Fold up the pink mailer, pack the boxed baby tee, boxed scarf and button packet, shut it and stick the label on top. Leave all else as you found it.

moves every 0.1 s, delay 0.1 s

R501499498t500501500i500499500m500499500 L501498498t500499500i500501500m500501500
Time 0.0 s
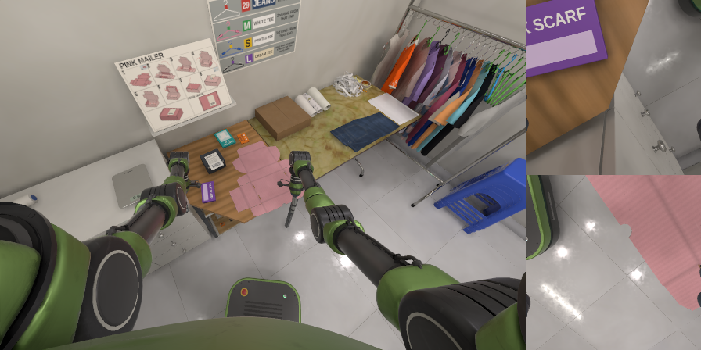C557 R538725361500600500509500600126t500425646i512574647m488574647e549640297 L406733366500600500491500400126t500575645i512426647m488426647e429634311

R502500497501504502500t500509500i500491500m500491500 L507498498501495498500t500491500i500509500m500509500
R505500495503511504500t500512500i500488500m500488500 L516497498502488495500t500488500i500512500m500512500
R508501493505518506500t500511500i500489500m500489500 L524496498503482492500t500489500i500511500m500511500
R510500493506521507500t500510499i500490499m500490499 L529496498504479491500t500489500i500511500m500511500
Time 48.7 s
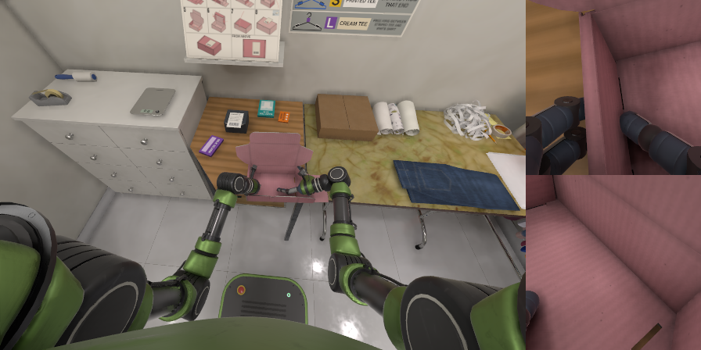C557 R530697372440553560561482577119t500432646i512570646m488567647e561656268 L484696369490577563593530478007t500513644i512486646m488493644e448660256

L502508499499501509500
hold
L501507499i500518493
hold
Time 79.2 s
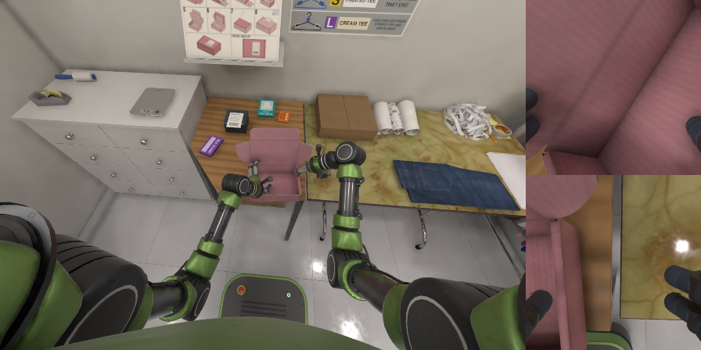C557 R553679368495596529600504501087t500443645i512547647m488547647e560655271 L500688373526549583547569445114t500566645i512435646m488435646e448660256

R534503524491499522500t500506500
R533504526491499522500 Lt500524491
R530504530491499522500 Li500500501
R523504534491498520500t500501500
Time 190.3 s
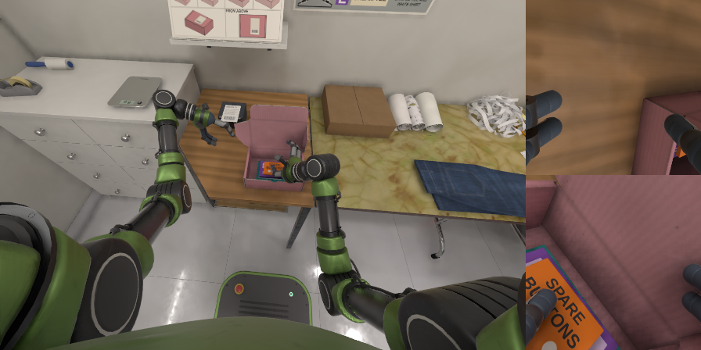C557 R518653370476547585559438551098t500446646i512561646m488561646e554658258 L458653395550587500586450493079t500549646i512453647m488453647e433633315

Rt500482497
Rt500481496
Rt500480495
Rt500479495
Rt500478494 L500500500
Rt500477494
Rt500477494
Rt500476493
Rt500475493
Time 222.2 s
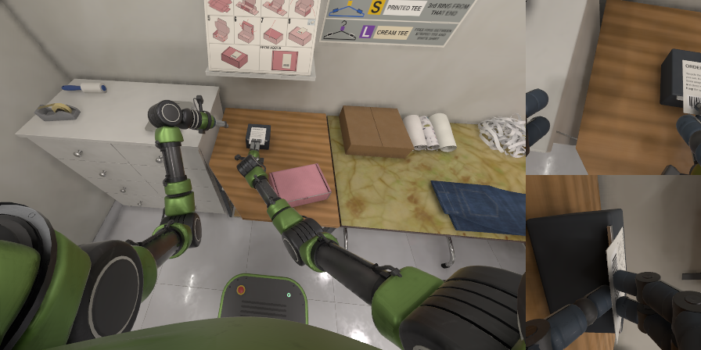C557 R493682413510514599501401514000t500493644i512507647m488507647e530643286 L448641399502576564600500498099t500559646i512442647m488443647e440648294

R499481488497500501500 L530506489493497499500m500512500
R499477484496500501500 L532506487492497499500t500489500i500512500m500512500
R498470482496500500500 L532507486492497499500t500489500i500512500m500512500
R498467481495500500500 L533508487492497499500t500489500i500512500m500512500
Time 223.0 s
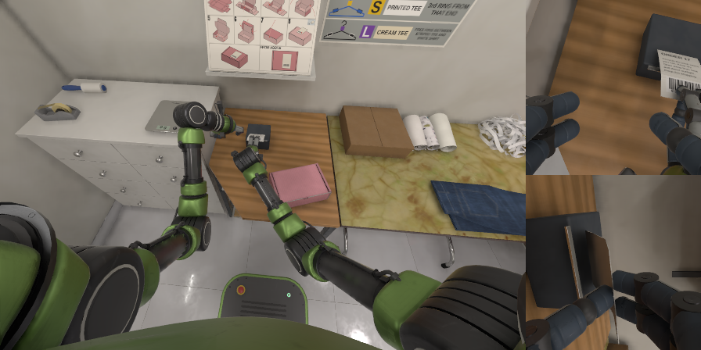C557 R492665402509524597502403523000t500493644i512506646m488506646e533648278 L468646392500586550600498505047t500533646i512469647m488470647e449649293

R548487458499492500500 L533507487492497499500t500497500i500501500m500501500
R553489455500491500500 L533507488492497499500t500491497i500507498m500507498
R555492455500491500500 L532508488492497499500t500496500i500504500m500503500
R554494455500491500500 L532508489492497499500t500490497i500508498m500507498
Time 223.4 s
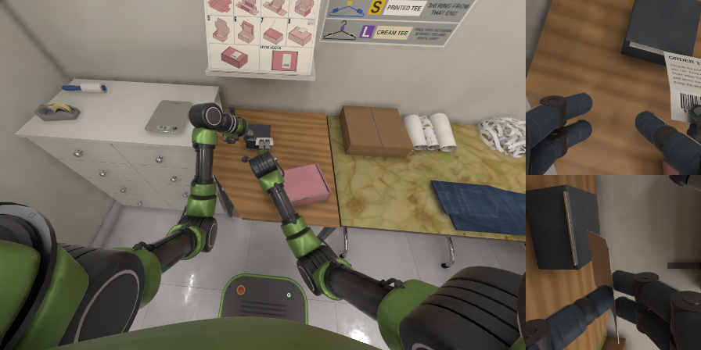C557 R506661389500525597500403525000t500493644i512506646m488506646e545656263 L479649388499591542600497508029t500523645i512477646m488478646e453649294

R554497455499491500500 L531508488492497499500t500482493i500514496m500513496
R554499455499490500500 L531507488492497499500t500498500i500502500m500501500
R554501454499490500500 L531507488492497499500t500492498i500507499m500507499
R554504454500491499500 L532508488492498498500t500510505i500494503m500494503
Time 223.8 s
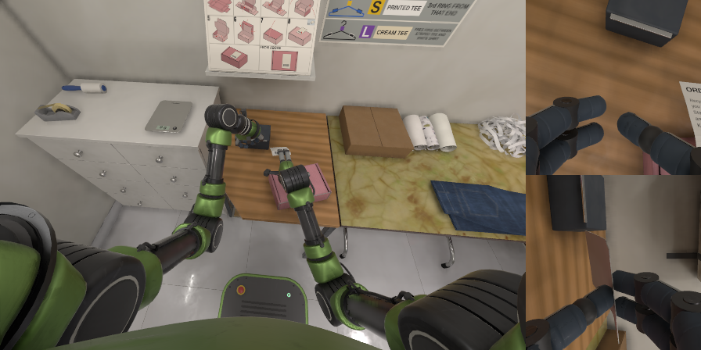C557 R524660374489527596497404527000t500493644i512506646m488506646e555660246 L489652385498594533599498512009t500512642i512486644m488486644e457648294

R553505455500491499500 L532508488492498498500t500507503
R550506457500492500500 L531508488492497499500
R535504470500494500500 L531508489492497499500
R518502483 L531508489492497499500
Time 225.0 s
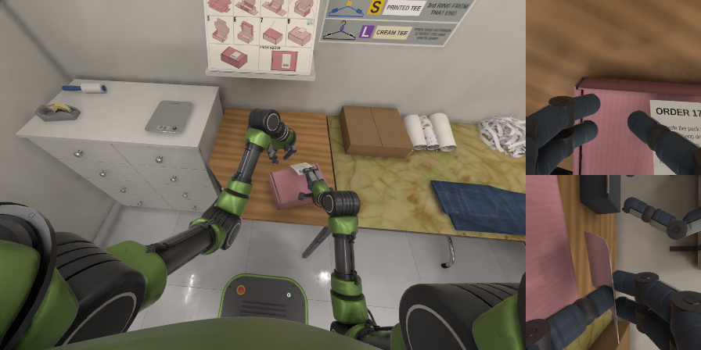C557 R544662357477527594494404527000t500493644i512506646m488506646e556659228 L521661373500600505597499523022t500520646i512481647m488481647e469644297

hold
L500499499
hold
hold
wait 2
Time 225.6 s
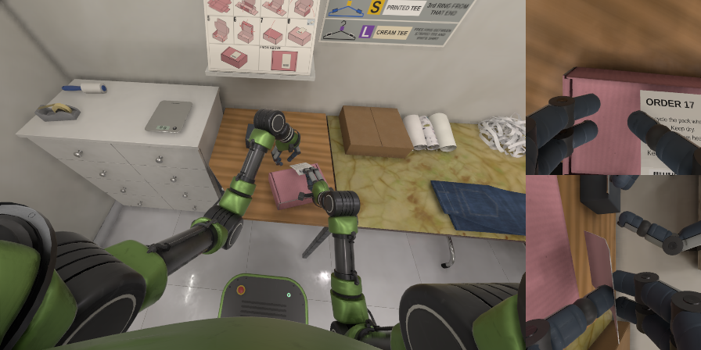C557 R544662357478527594494404527000t500493644i512506646m488506646e556659228 L522661373500600504597499524022t500520646i512481647m488481647e470644297

R499500499
L498499499
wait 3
R499505497 L518508500
R499511495 L536517500
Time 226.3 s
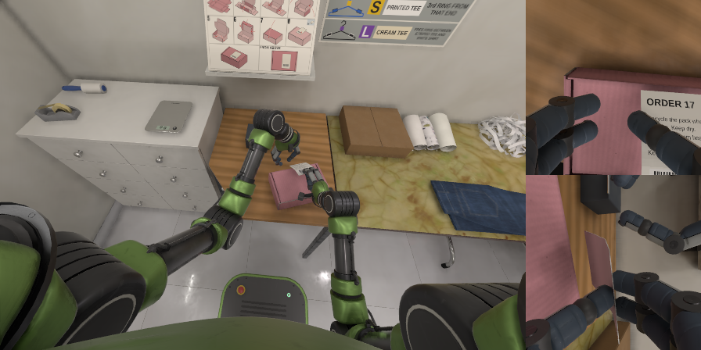C557 R544662357478527594494404527000t500493644i512506646m488506646e556659228 L522661373500600504597499524022t500520646i512481647m488481647e470644297

R500516493499500500500 L545526499
R501517492 L541530497
R502518491499500500500 L530532495
R501518491499500499500 L521531494
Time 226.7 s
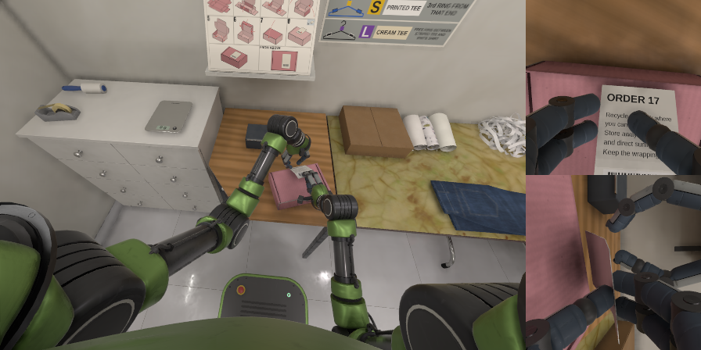C557 R544667355478528593494404527000t500493644i512506646m488506646e556659225 L534669373500600503597499524022t500520646i512481647m488481647e475642297

R501518492498500499500 L511522495
R500517493 L505512497
R500511495498500500500 L502508497
L500510496t500504500i500496500m500496500
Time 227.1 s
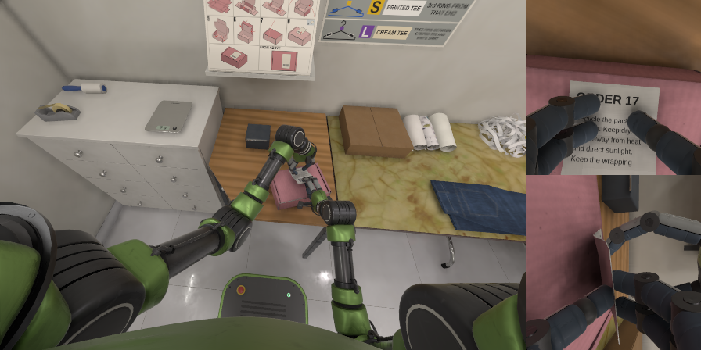C557 R544674353478530593493405529000t500493644i512506646m488506646e556658221 L540677371500600504597499524022t500520646i512481647m488481647e476642295

R500501498 L500512496t500506500i500494500m500494500
L499511498m500495500
L499513498
L499516498m500495501
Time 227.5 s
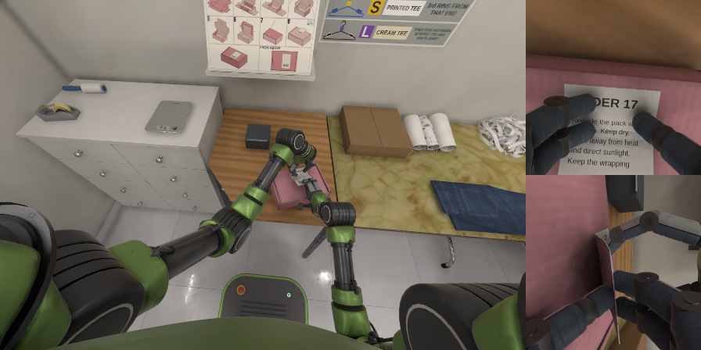C557 R545675352478531592493405530000t500493644i512506646m488506646e556658222 L540680371501600504597498524029t500524645i512478646m488479645e476643295

L499519498t500503500i500497501m500495502
Rt500507497i500495498m500495498 L498522498i500496501m500495502
R500499499t500502499i500498499m500498499 L498522498t500504501i500496502m500495503
R500498498t500499500i500501500m500501500 Lm500494504
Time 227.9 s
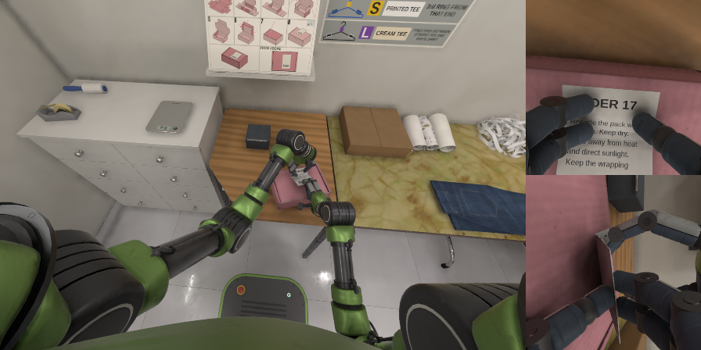C557 R545675353478531592493405530000t500493644i512506646m488506647e557658223 L541680372501600505597498523029t500523644i512477645m488478644e477643296

R500497498t500498500i500502500m500502500 Lt500500501i500499502m500497503
R500497498t500497500i500504500m500504500 Lt500495499i500503500m500502501
Rt500497499i500505500m500505500 Lt500491498i500507500m500506500
Rt500493499i500509500m500509500 Lt500490498
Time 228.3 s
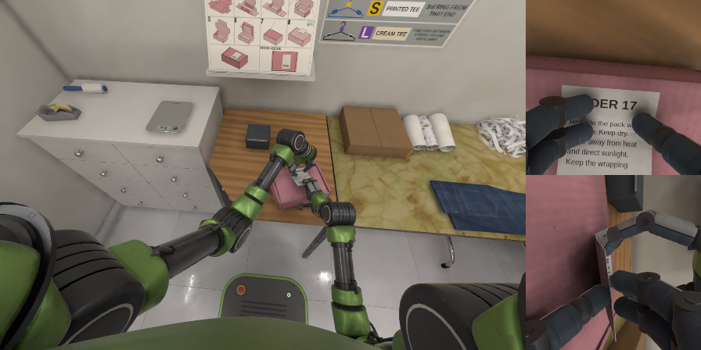C557 R545674353478531593493405530004t500488646i512508646m488508646e557658222 L541680372501600505597498523029t500523644i512477645m488477644e477643296

Rt500493499 Lt500491498i500507500m500506500
Rt500493499 Lt500496499
Lt500501501i500503502m500502502
Rt500497500 Lt500505502i500499502m500499502
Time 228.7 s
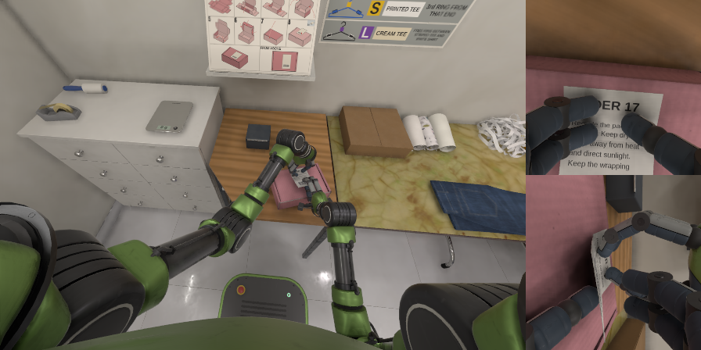C557 R545674353478531593493405530019t500480645i512516646m488516646e557658222 L541681372500600505597499524015t500514641i512482643m488482643e477643296

R500501499 Lt500507503i500497503m500497503
R501501497t500499500 Lt500508503i500496503m500496503
R501501496t500500501 Lt500509503i500495503m500495503
R501501496 Lm500495504
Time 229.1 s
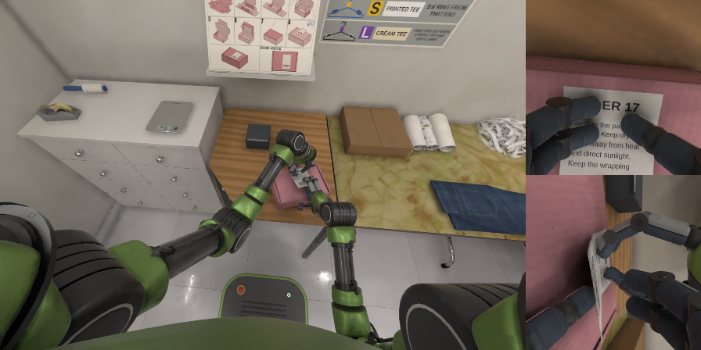C557 R545674352478531593493405530022t500478645i512516646m488517647e557658222 L541681372500600505597498524015t500514641i512482643m488482643e477643296

R501501496t500502500 Lm500494504
R501501497 Lt500510504
R501501497t500503499 Li500494504
R502501496t500504499
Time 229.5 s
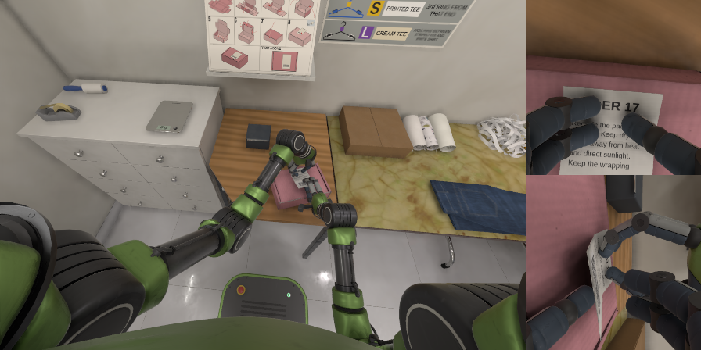C557 R545674351478531593493405530022t500478646i512516646m488517647e557658221 L541681372501600505597498524016t500515642i512482643m488482643e477643296

Rt500504499
R502500496t500505498
R502500496
Rt500505498
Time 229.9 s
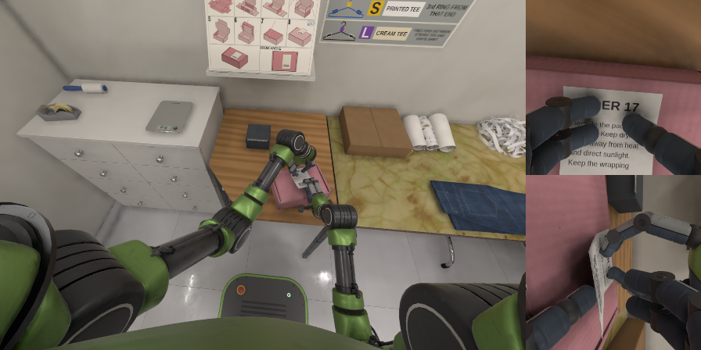C557 R545674351478530593493405530021t500479646i512516646m488517647e557657220 L541681372501600505597498524017t500515642i512482643m488482643e477643296

R502500496
Rt500505498 Li500494503
R501500496
R501499496t500505498
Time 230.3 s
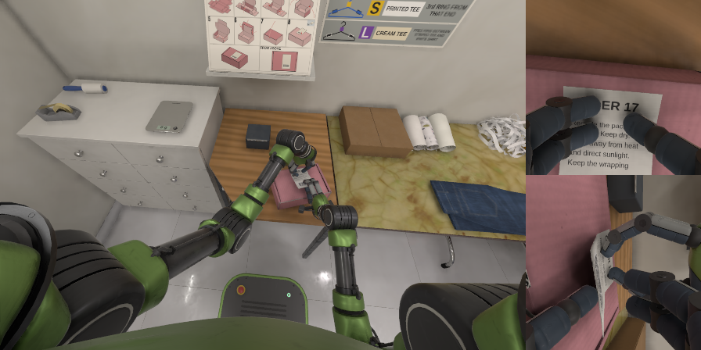C557 R546674350478530593493405530020t500480646i512516646m488517647e556657219 L541680372501600505597498524017t500516642i512482643m488482643e477643296

hold
hold
hold
Rt500505497
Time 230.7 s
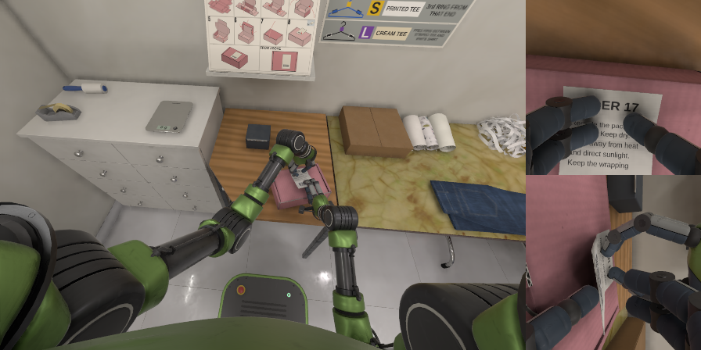C557 R546674350478530593493405530019t500481646i512516646m488517647e556657219 L541680372501600505597498524017t500516642i512482643m488482643e477643296

hold
Rt500503499
R501501499t500499501
R502501499t500497502
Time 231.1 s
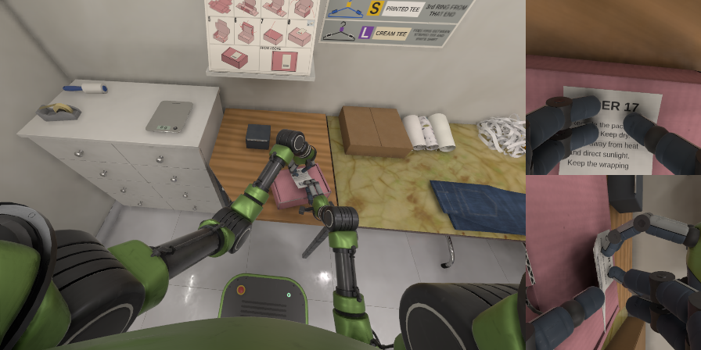C557 R546674349478531593493405530015t500484644i512516646m488517647e556657219 L541681372501600505597498524017t500516642i512482643m488482643e476643296

R502501497
R503501495
R502501494
R502501493
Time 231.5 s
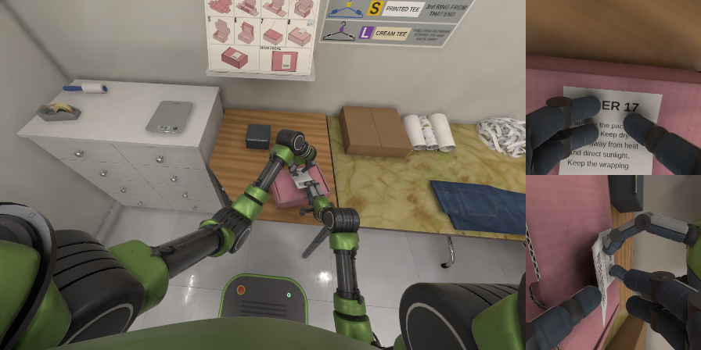C557 R546674347478531593493405530018t500482645i512516646m488517647e556657217 L541681372501600505597498524017t500516642i512482643m488482643e477643296

R502501493
R503501493
R503501494
R502501494
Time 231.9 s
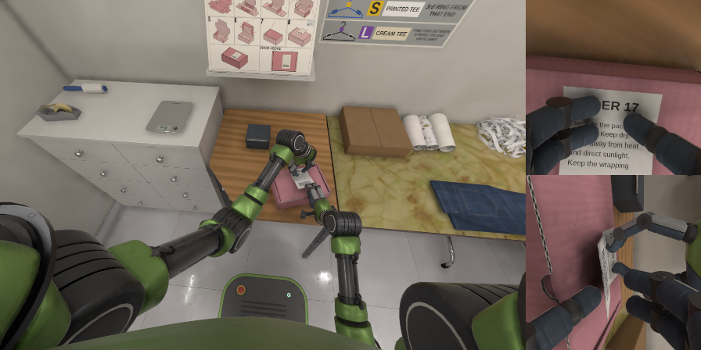C557 R547674344478531592493405530018t500482645i512516646m488517647e556656214 L541681372501600505597498524017t500516642i512482643m488482643e476643296

R502501494
R502501494
R502501494
R502501494
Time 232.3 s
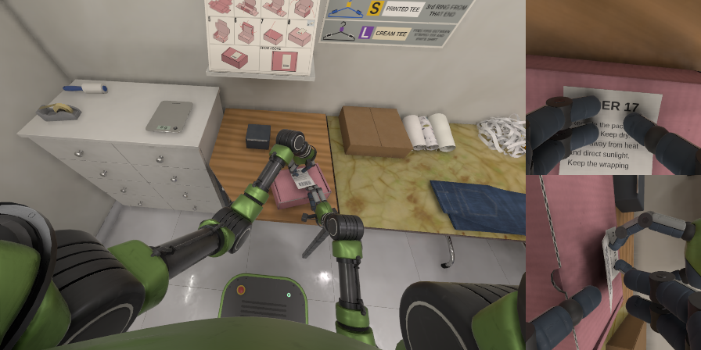C557 R547674342478531593493405530018t500482645i512516646m488517647e555655211 L541681372501600505597498524017t500516642i512482643m488482643e476643296

R503501493
R503501493
R502501494
R501501497
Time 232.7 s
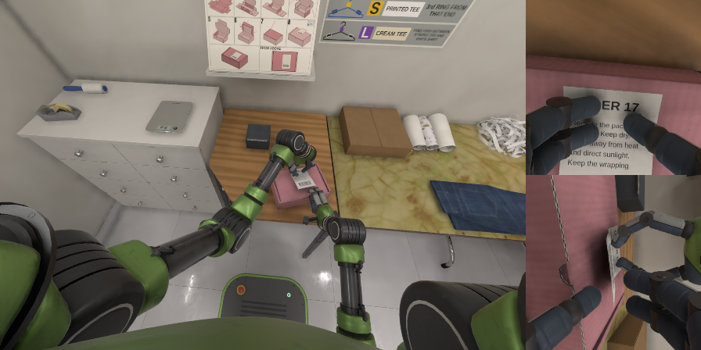C557 R548674339478531593493405530018t500482645i512516646m488517647e554654208 L541681372501600505597498524017t500516642i512482643m488482643e476643296

hold
hold
hold
R510500498t500491500i500509500m500509500 L498511498t500509503
R521499497t500496500i500505500m500505500 L498502498t500510503i500493503m500493503
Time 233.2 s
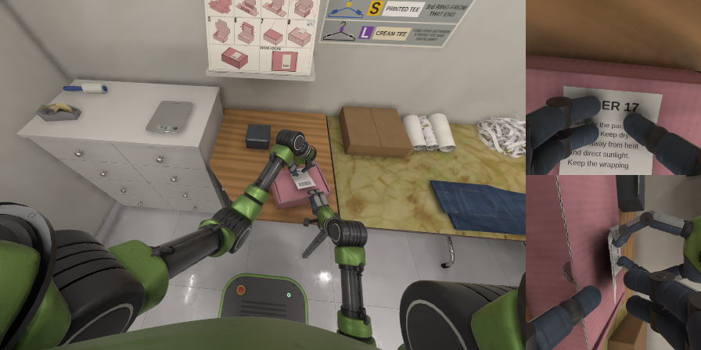C557 R548674338478531593493405530018t500482645i512517646m488517647e554654207 L541681372501600505597498524017t500516642i512482643m488482643e476643296

R533496500499499499500t500489500i500512500m500512500 L499493495t500510503i500492503m500492503
R539493505t500484500i500517500m500517500 L500487491t500509503m500492503
R545490513498500499500t500476500i500524500m500524500 L502486482t500506502i500494502m500493502
R550488519497500499500t500475500i500525500m500525500 L504490475m500497501
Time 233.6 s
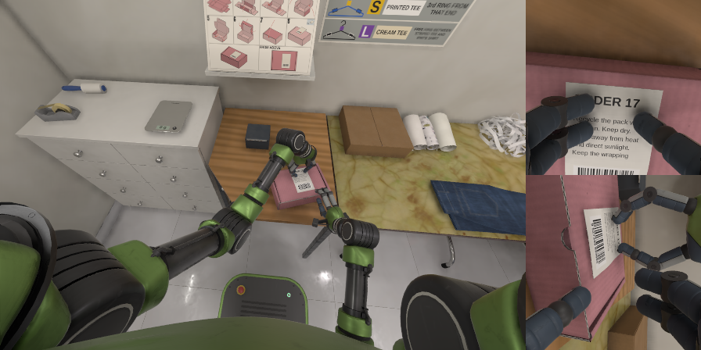C557 R557673337477532592492405531040t500471646i512528647m488528647e548654208 L540679370500600504597499524032t500525645i512476646m488476646e476643294

R554488524i500518500 L505501474t500501500i500499500m500499500
R556488526497500499500 L504510481t500501500i500499500m500499500
R556488526496501499500 L502513489
R553488525496501499500 L501512495i500499500
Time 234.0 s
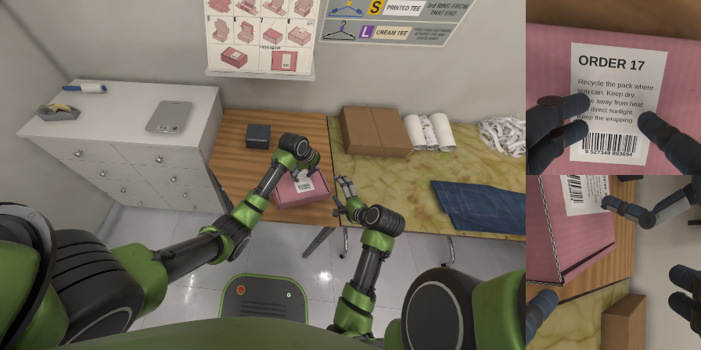C557 R577669346477535591492406534088t500447646i512552647m488552647e551659231 L542678362500600504597499524037t500528646i512474647m488473647e475646289

R537491517 L500510497
R519495509 L499510498
Lt500501499
L499508498t500503499i500498500m500498500
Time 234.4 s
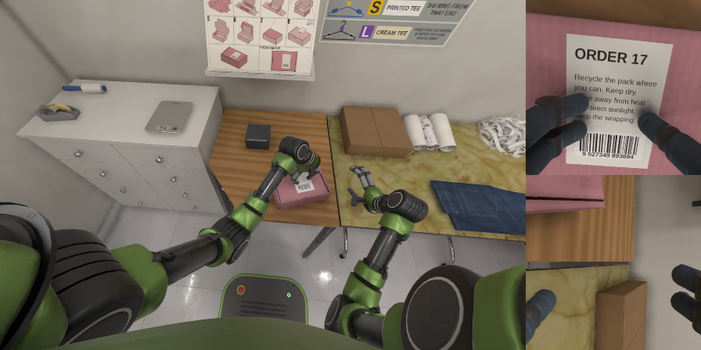C557 R589666351477537590491407536089t500446646i512553647m488552647e556660240 L542680362500600505597499524038t500528646i512473646m488472646e475647289

L500499497i500497501m500497501
L501488494499500500500t500503500i500496501
L503483482i500496501
L505484472t500500501i500498500
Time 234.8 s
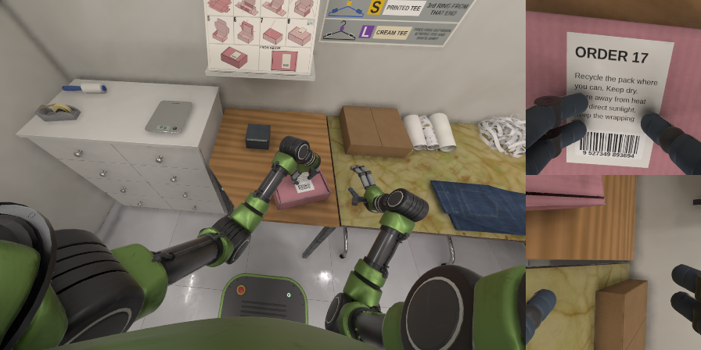C557 R589666351478538590491407537089t500446646i512553647m488552647e556660240 L542679361500600504597499524042t500530645i512471647m488471646e475646288

L505498472i500501500m500501500
L503511481t500501500i500499500m500499500
L502516491t500501500
L500514497i500499500
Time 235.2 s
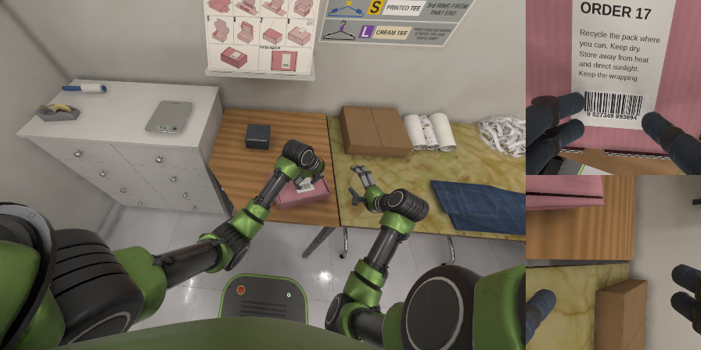C557 R589666351478538590491407537089t500446646i512553647m488552647e556660240 L544678353500600504597499524044t500531646i512470647m488470647e474649284

L500510499
L499509498
hold
hold
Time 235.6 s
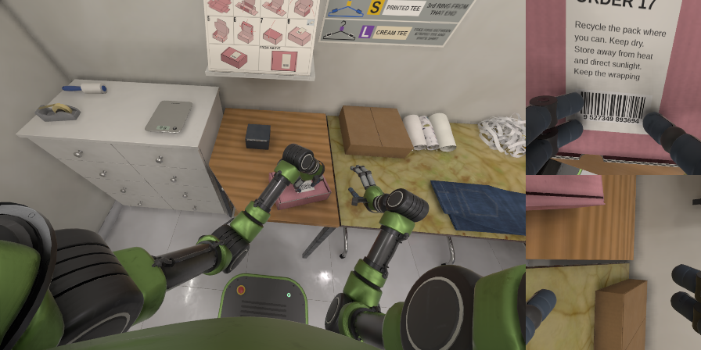C557 R589666352478538590491407537089t500446646i512553647m488552647e556660240 L545680353500600504597499524046t500532646i512469646m488469646e474649284

hold
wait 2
L498502498501500500500
L498494498503500500500t500505500i500496501m500495501
L499482498505500501500t500515500i500485501m500485501
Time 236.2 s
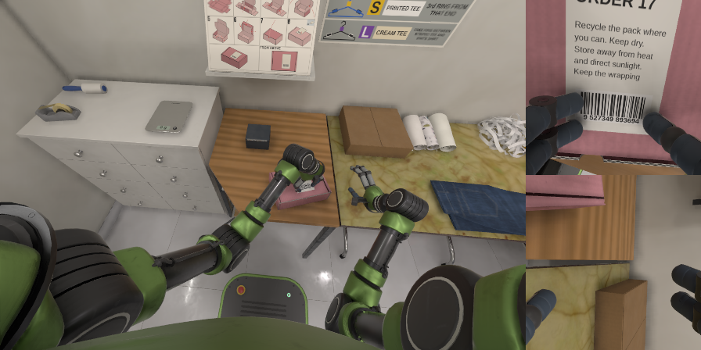C557 R589666352478538590491407537089t500446646i512553647m488552647e556660240 L545680353499600504597500524046t500532646i512469646m488470646e474649283

L497469497508500501500t500523500i500476500m500473500
R499498498 L486461490511500502500t500518500i500481500m500480500
L471461482513500503500i500489499m500490499
L457466475514500503500i500497499
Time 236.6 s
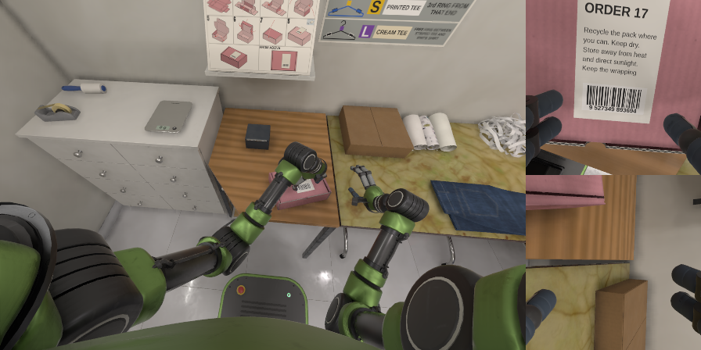C557 R589666351478538590491407537089t500446646i512553647m488552647e556660240 L543672352498599512597499524085t500551646i512450647m488448647e474650281

L450472471514500504500
L447477469514500504500
L446479469514500504500
L446479469513500504500
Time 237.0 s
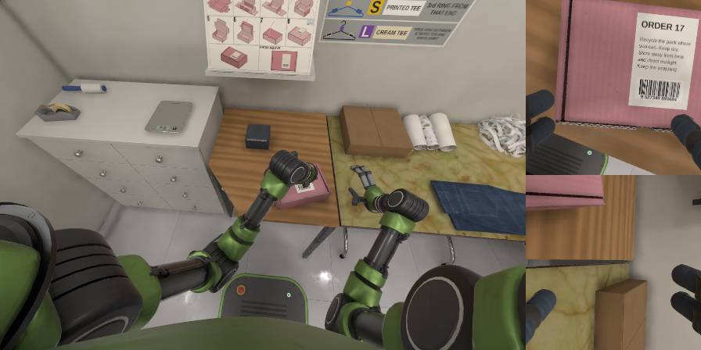C557 R589666351478538590491407537089t500446646i512553647m488552647e556660240 L526661342494595530597498523090t500554646i512447646m488447647e462657267

L449480471512499504500
L463486479509499503500
L480493488
L493498496
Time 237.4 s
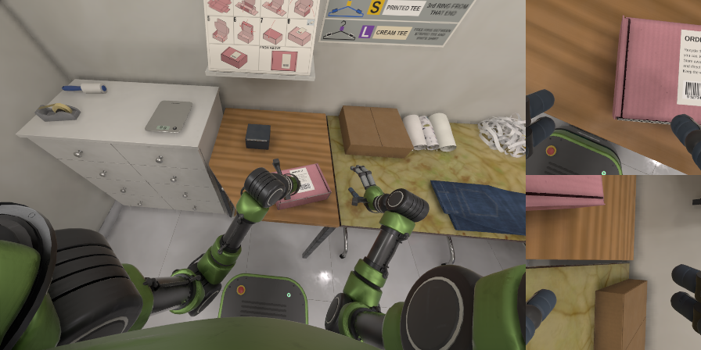C557 R589666352478538590491407537089t500446646i512553647m488552647e556660240 L511655334491590542597498523090t500554646i512447646m488447647e453659257

hold
hold
hold
hold
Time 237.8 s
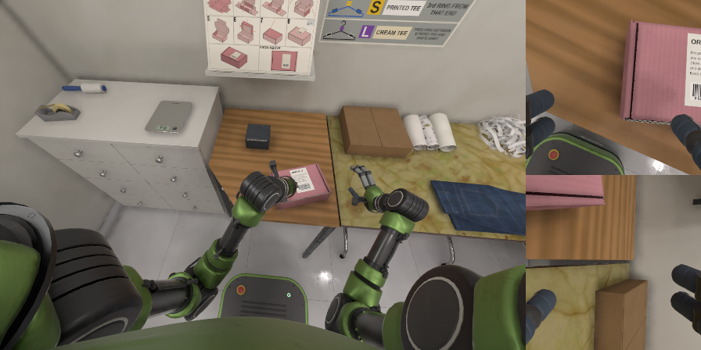C557 R589666351478538590491407537089t500446646i512553647m488552647e556660240 L510655334490590543597499524090t500554646i512447646m488447647e453659257

hold
hold
hold
hold
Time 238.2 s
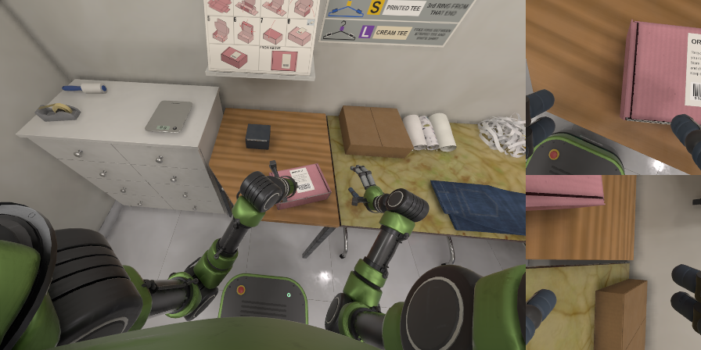C557 R589666351478538590491407537089t500446646i512553647m488552647e556660240 L511655334490590543597499524090t500554646i512447646m488447647e453659257

hold
hold
hold
hold
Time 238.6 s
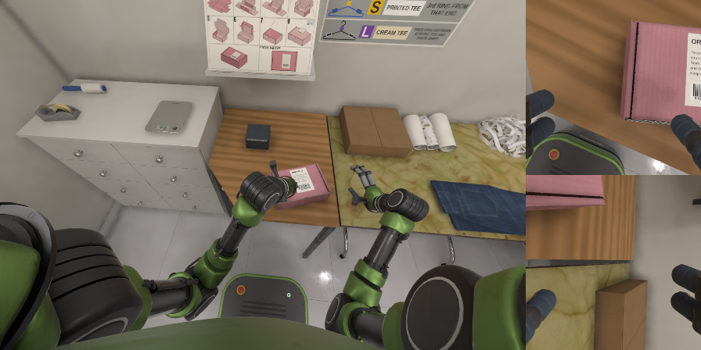C557 R589666351478538590491407537089t500446646i512553647m488552647e556660240 L511655334490590543597499524090t500554646i512447646m488447647e453659257

done
